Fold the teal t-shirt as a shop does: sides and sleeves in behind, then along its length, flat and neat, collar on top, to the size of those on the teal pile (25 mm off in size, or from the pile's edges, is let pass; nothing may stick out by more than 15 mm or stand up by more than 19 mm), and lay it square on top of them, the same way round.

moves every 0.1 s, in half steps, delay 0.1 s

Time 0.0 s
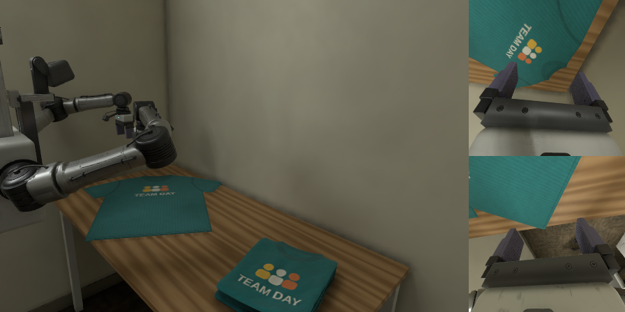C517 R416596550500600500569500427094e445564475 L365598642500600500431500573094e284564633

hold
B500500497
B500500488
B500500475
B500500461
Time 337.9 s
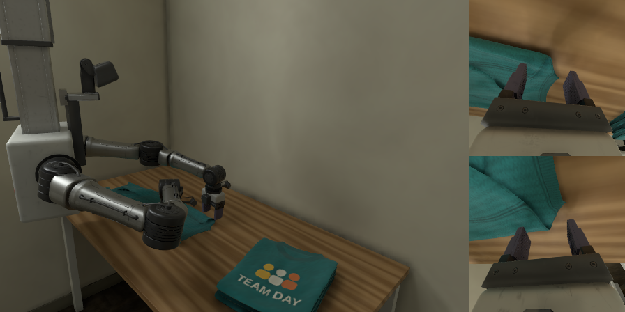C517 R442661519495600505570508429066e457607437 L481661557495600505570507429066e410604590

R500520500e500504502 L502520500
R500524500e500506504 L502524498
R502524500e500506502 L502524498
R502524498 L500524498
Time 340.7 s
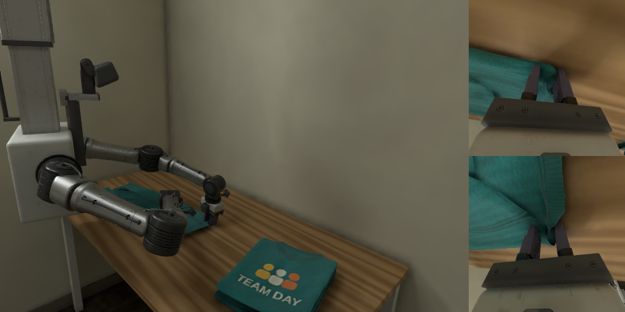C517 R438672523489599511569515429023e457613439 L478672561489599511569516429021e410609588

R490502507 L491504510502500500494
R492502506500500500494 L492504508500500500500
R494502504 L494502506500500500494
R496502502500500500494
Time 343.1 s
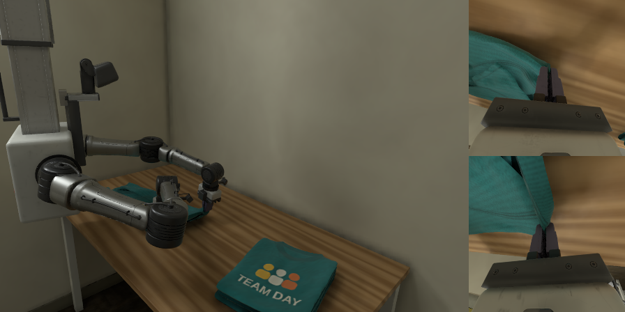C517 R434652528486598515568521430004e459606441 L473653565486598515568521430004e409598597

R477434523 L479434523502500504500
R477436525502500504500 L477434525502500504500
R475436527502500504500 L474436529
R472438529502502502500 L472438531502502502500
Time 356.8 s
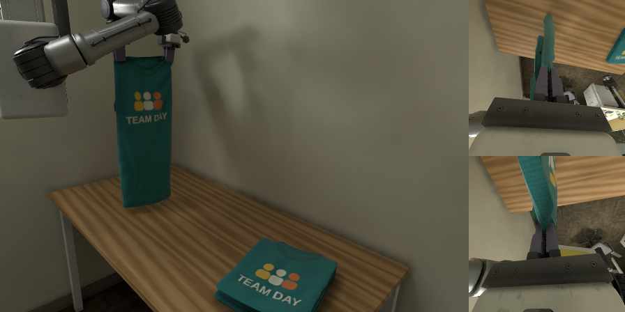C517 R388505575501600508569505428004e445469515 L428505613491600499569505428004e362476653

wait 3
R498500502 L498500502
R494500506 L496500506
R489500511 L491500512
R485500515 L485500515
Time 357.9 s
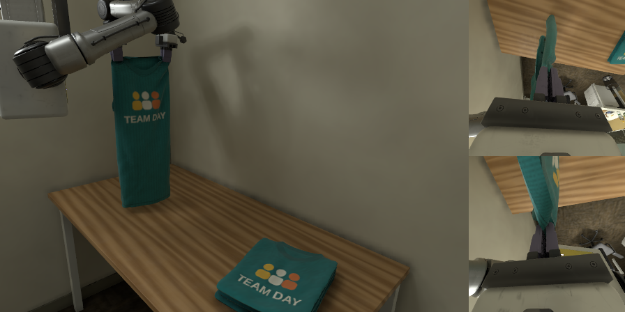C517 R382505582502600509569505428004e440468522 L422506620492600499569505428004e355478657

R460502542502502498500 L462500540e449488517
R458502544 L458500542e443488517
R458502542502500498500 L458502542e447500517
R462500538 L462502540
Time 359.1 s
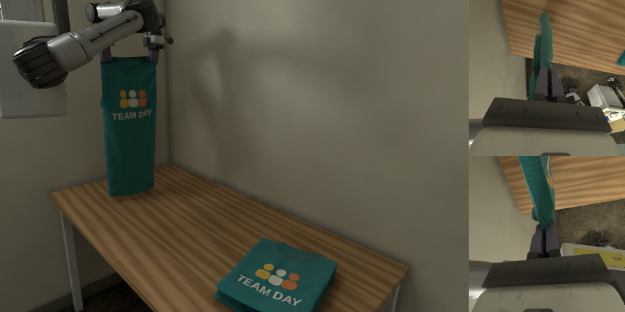C517 R365506599505599511569505427004e423466538 L406506637491600499569505428004e335480664

R502502498 L502502498
R504504494 L504504494
R509510490 L510510491
R515514485 L515514485
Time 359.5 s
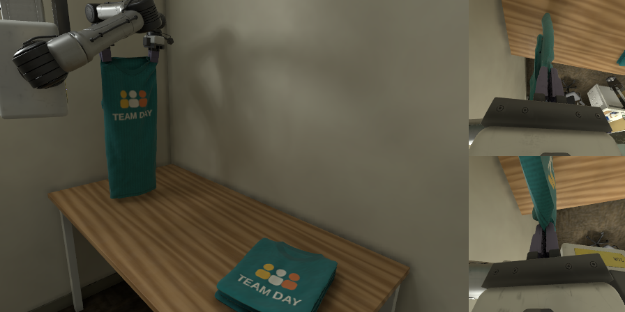C517 R366507598504599511569505428004e424467538 L406507636491600499569505428004e336480664

R521520481498500502500 L519520481
R525524475 L523524475
R530532469 L530532469e532500492
R532536466500500502500 L534536466502500500500e537498490
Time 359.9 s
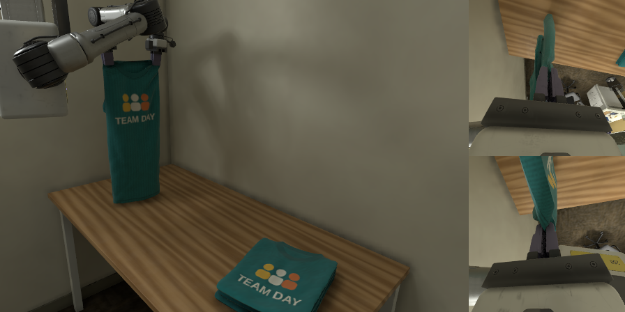C517 R370511594504599510569505428004e431470534 L410511632491600499569505428004e341481663

R534540464 L534540464e541502488
R534540464 L534540464
R532542466498500502500 L532544466
R534542466 L534542466500500502500
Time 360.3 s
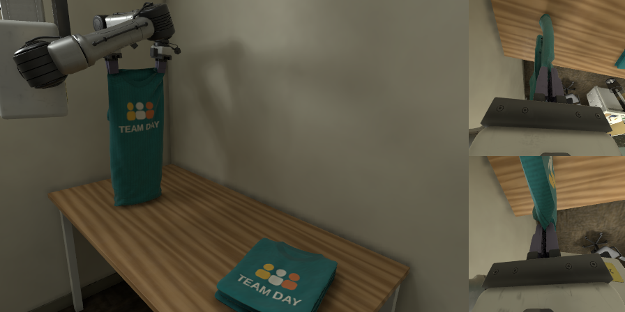C517 R377520586502599510569506428004e439475528 L418520624491600500569506428004e350482661

R534544466500500502500 L534544466
R532544466 L534544466502500500500
R532546468500500502500 L532546468
R532546468500502502500 L532546468502500500500e541510482
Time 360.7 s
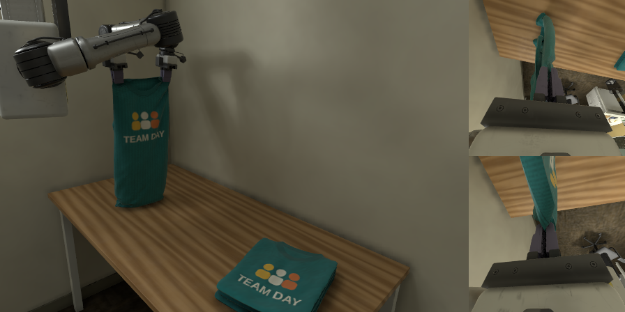C517 R385531578501599510569507428004e447481521 L425531616490600501569507428004e360486657

R532546468 L532546468
R532546468500500502500 L530546467
R530548467 L530548467500500502500e541532482
R530548467500500502500 L530546467
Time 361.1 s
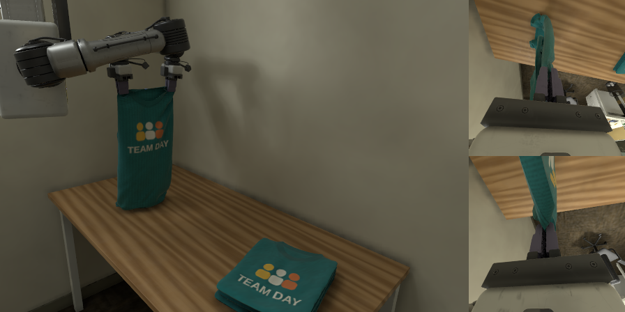C517 R391539572499599510568508427004e453488513 L431539610490599501569508428004e369490653

R532548468500500502500e524526459 L532546468502500500500
R532546468 L532546470502500500500
R530546467500500502500 L530548467
R530546467 L530548467
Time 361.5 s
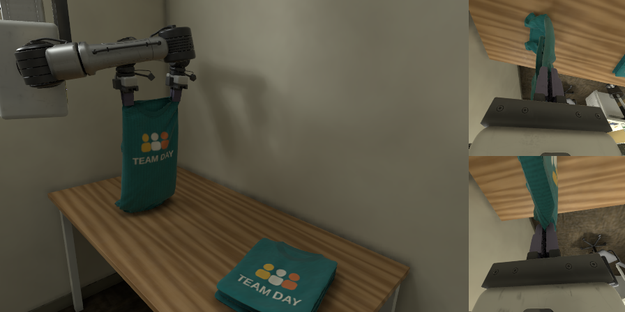C517 R397550565498599510568509428004e458494504 L438550603488599502569510428004e377496648

R532546468502500502500 L530548467502500500500
R532546468 L532546468
R532548468500500502500 L532546468
R530546467 L532546468502502500500
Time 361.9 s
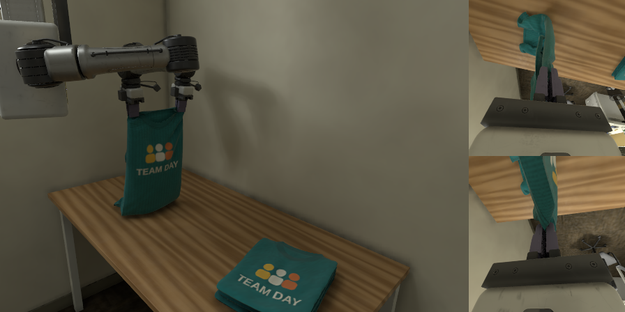C517 R405561558497599511568511428004e462501494 L445561595488599503568510428004e385502641

R532546468500500502500 L532546468e536518462
R532546468500500502500 L532546466502500500500e536522460
R532546466 L532546468e534528460
R532546466500500502500 L532546468
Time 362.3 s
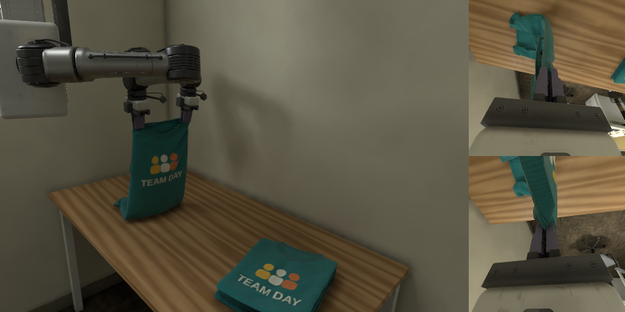C517 R411571551495599511568511428004e464508484 L452571588488599504568512428004e393507633

R532544466 L532544468502500500500
R532544466500500502500 L532542466
R532544466 L532544466
R532544466500500502500e498518452 L532546468502500500500
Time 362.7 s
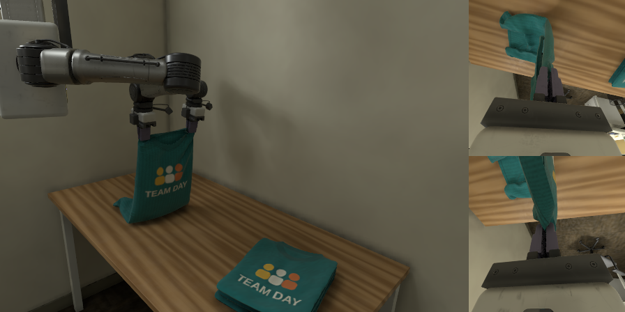C517 R417579544494599511568512428004e465514473 L457579582487599505568513428004e399514623

R532544466e498514452 L532546468
R534544468500500502500 L532544466502500498500
R532544466 L532544466502502498500
R534544466500500502500 L534544466502502500500
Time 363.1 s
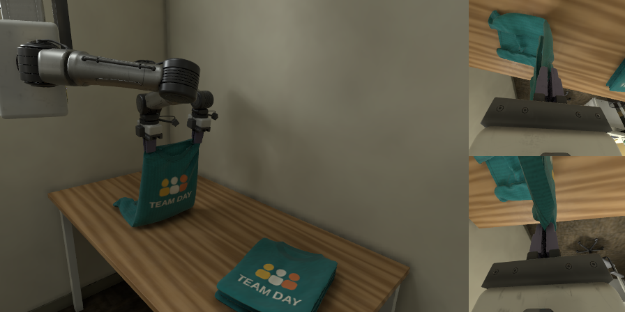C517 R424589537492599511568513428004e464517463 L464589575487599507568513428004e404521612

R534544466500500502500 L534542466502500500500
R532542468500500502500 L532542468
R528538471 L528538471
R523532473 L523532475502500500500
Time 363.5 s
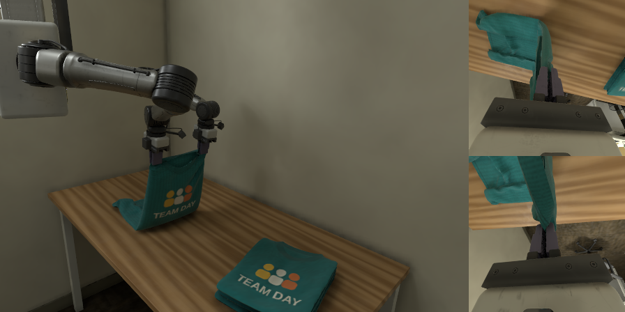C517 R431599529491599511568514428004e462521454 L471599567487599507568514428004e407528597

R519526479500500502500 L519524479
R515520485 L515520485
R509514490 L510514491
R506508494 L506508494
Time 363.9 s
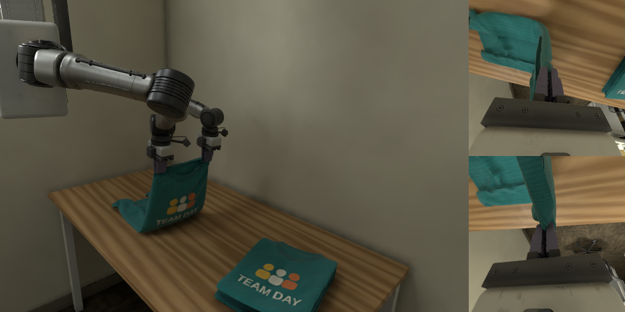C517 R435603526490599511568515428004e461523450 L475603564487599508568515428004e408532587

hold
L502500500
hold
hold
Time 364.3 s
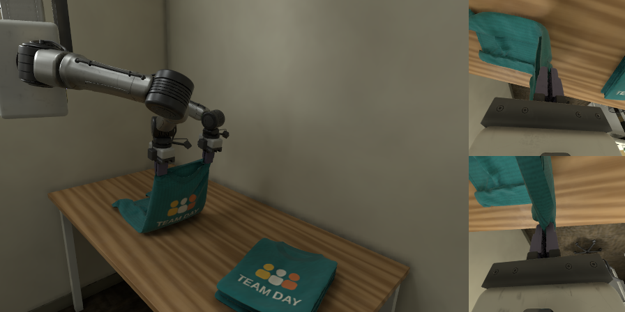C517 R435604526490599511568515428004e461523450 L475604563487599508568515428004e408532586

hold
hold
hold
hold
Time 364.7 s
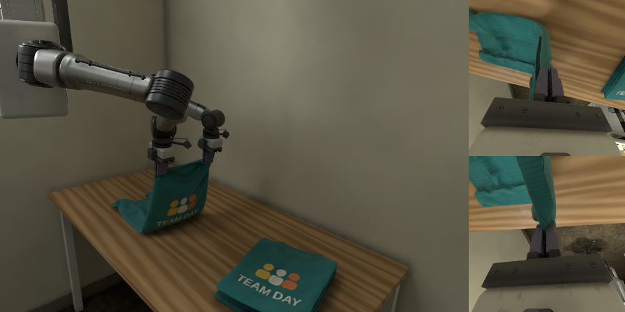C517 R435604526490599511568515428004e461523450 L475604563487599508568515428004e408532586

hold
hold
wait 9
R500496500 L500496500
R500490498 L500490500502500500500
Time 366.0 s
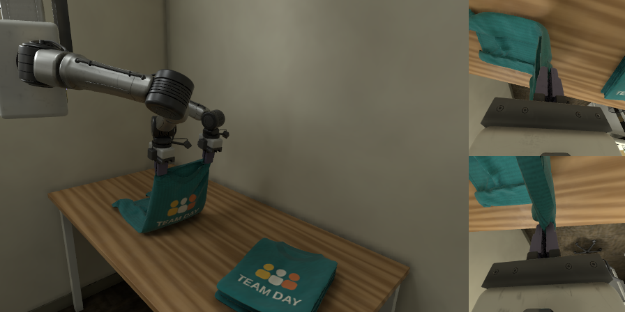C517 R435604526490599511568515428004e461523450 L475604563487599508568515428004e408532586

R502480498e502482496 L502480500
R502472498 L502472498502500498500
R502462498502500502500 L502462498504502498500e505468514
R502456498 L502454498
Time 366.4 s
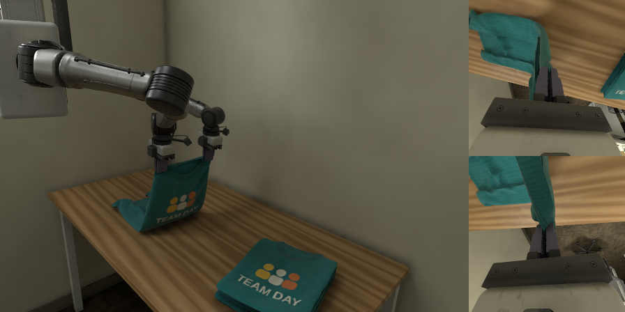C517 R435599525490599511568515428004e461519448 L475599563488599510568516428004e409528588

R504450496 L504450496504500498500
R502450496500500502500 L504450496
R502450498502500502500 L502450498504500500500
R504450498 L502452498504502500500
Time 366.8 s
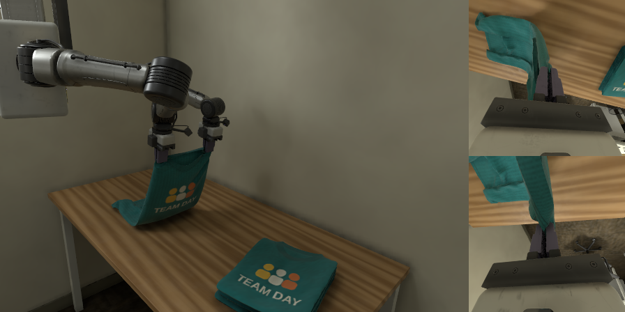C517 R436589525489599512568517428004e461513445 L476589562489599512568517428004e410521590

R504450496 L504450496504502498500
R502452496500500502500e499468488 L504450496504500498500
R502450496502500502500 L504450498504500498500e504462500
R502450496502500502500 L502450498504500500500
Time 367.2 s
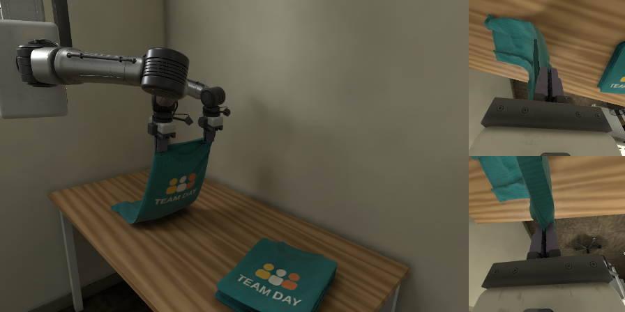C517 R436578524488598513568518429004e460507442 L477578562490598516568518429004e410515591

R502450498 L502450496504502500500
R502454498500500502500 L502452496504502498500
R504458498 L502458498
R502468498502500502500 L502466500502500500500
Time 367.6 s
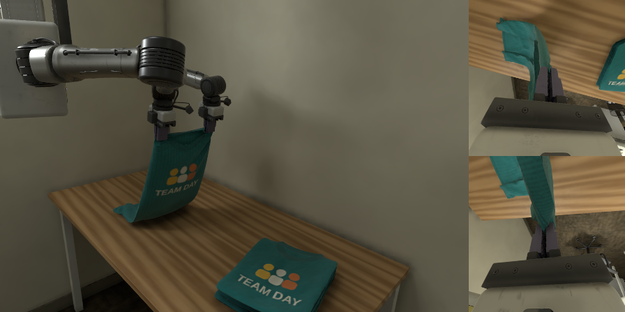C517 R437568523487598514567519429004e459502439 L477568561491598518567519428004e411508592

R500478500 L502478498502500500500
R500488498 L502488498
R502494498 L500494500
hold
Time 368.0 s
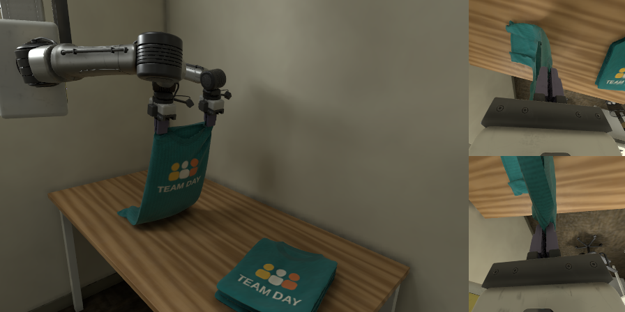C517 R437564523486598515567520429004e458501438 L477564561491598519567520429004e411507591

hold
hold
hold
hold
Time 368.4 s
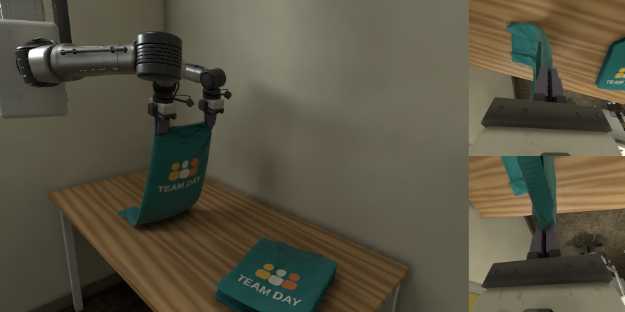C517 R437564523486598515567520429004e458501438 L477564561491598519567520429004e411507591

hold
hold
hold
hold
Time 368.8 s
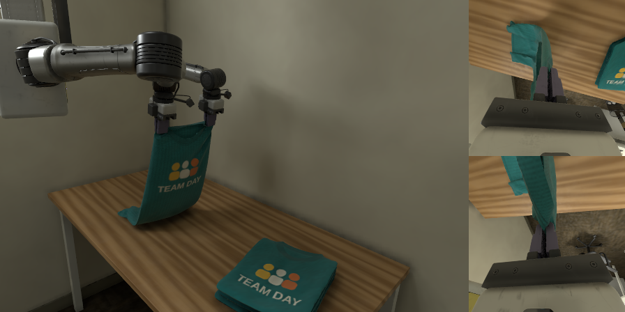C517 R437564523486598515567520429004e458501438 L477564561491598519567520429004e411507591

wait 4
R500498502 L500500502
R500498506 L500500508500498500500 B500500497
R499500512500498500500 L497500516500496500500 B500500493
R499500516500494500500 L493498522500496500500 B500500488
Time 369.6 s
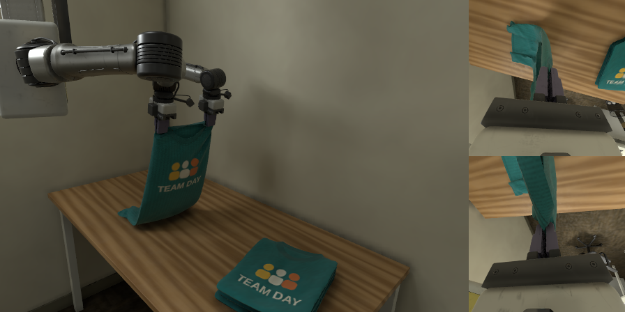C517 R437564523486598515567520429004e458501438 L477564561491598519567520429004e411507592

R499500522500492500500 L490498530500494500500 B500500484
R499500526500494500500 L488500535500492500500 B500500482
R499500528500494500500 L488500539500492500500 B500500480
R496500530500492500500 L488500543502492500500e488488541 B500500479
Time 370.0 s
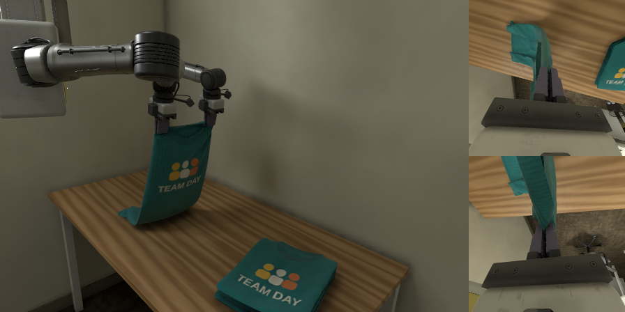C517 R437564523487598515567520429004e456501438 L477564561491598519568520429004e413506596

R496500530500490500500 L488500543502492500500 B500500478
R499500528500492500500 L488500539500492500500 B500500479
R499498526500492500500 L488498535500492500500 B500500481
R499498524500494500500 L490498532500494500500 B500500484
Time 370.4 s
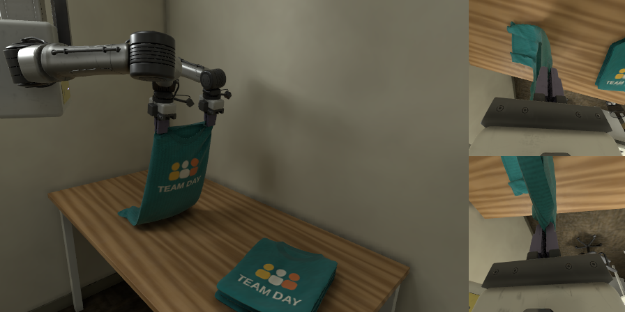C517 R437564523487598514567520429004e454501437 L477564561492598520567520429004e416505599

R501500518500496500500e507494520 L493500526500496500500 B500500487
R499500512502496500500e503494514 L495500518500496502500 B500500490
R500500506 L497500510
hold
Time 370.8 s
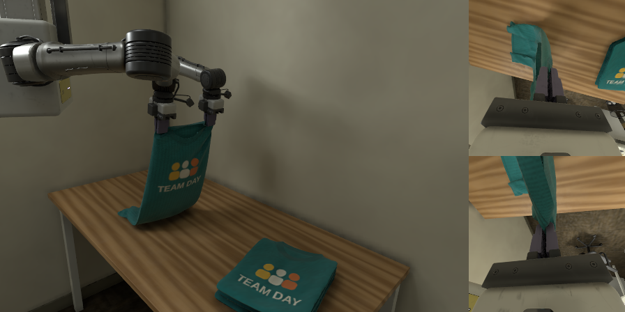C517 R437564523487598515567520429004e452500437 L477564560491598520567521429004e418504601

L500498502
hold
hold
hold
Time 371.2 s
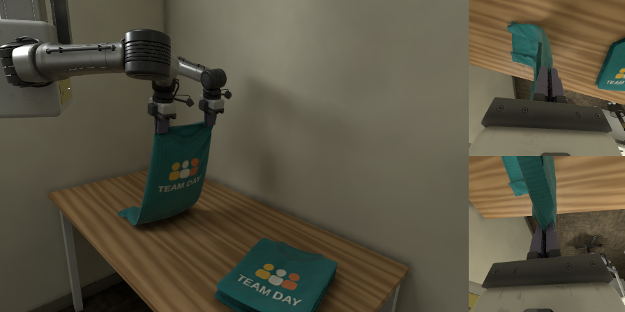C517 R437564523487598515567520429004e452500437 L477564561491598520567521429004e418504601

R502504498 L502504498
R504508496 L504508496
R506516492 L506518492
R511526489498500498500 L511526489498500498500
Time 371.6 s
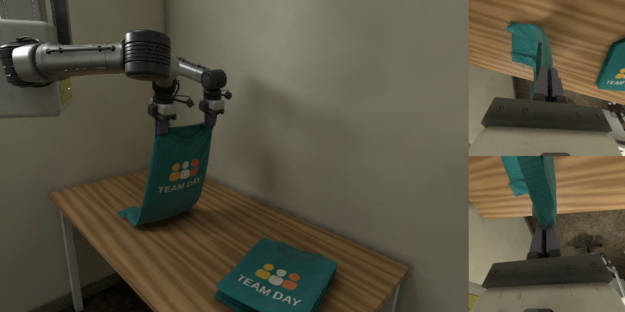C517 R438565523487598515567520429004e452501436 L478565560491598520567521429004e418506599

R515536483 L513536485
R517542481498500498500 L515542483498500496500
R515546481496500498500 L517546481496500496500
R513546483496500498500 L515548483
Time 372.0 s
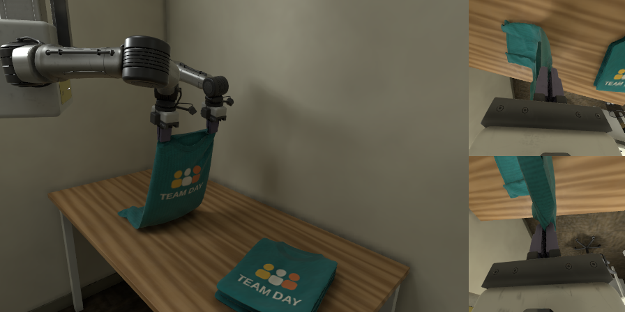C517 R441574519488598513568518429004e452506434 L481574557493598518568518428004e419512594

R513546487498500498500 L513546485498500498500
R513546487498500498500 L513546487498500496500
R511548487496500498500e500518500 L511546489
R511546489e502512508 L509546490496500498500
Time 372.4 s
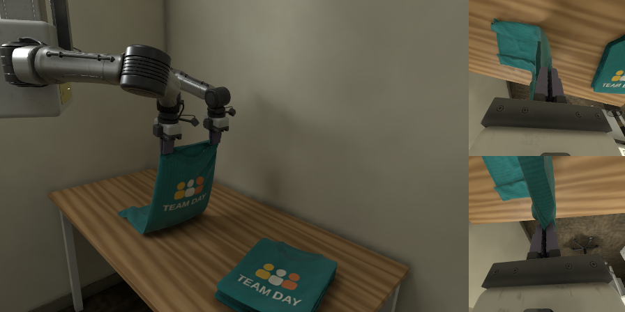C517 R444583516490599511568516428004e451510434 L484583554494599516568516428004e419519589

R509546490498500496500e502516508 L509546490496500496500
R506546494498500496500e502522508 L506548492
R504546494496500498500e502524508 L504546494498500496500
R504544494496500498500 L504544494
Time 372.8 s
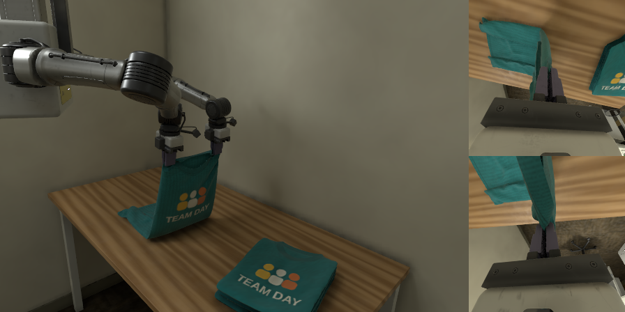C517 R445594514492599509569512428004e452514436 L485594552497599514568512428004e419525585

R502538496 L502538498498500498500
R500530498 L502530498498500498500
R500520500498500498500 L502520498498500498500
R500512500 L500512500
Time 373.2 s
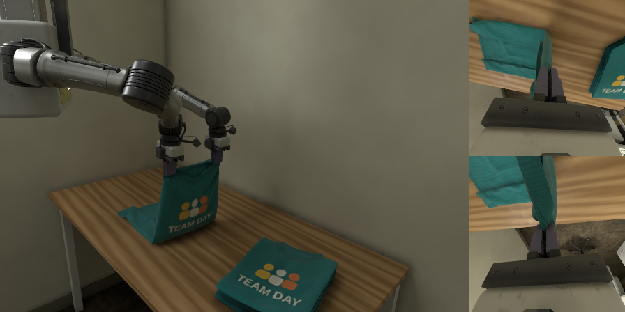C517 R446600514493599508569511428004e452518437 L486600552498599513569511428004e418530582

L500506500
hold
R500500500
hold
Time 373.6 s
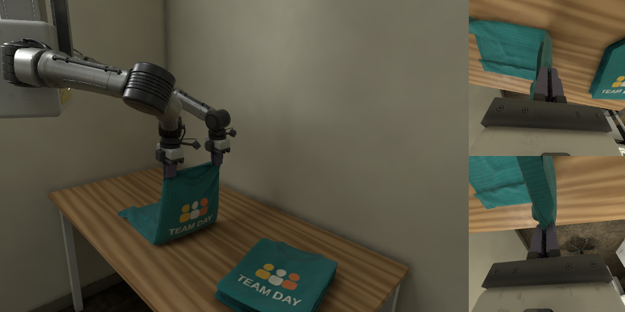C517 R445601514493600507569510428004e452519437 L486601551498599512569510428004e418530582

hold
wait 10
L500498500
R500498500e500502498 Le504496506
Re500504496
